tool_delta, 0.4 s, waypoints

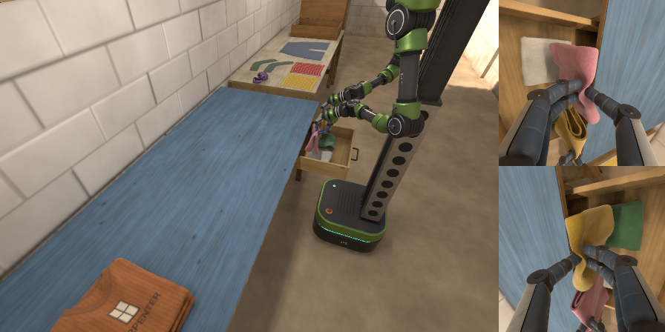R 465 843 1428, -37 92 15, 85 40 -35, 2, tips 0 -8 144, 12 10 146, -12 11 147. L 394 844 1253, -37 92 16, -85 -40 35, 4, tips 0 12 144, 12 -9 146, -12 -8 146. Base. Camera 1725, -1 67 75, 100 2 0

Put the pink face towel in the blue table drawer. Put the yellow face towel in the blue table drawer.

R500476544507500500498t500513494i500489495m500487494 L501523545493500500496t500487495i500510496m500510496 B500500500
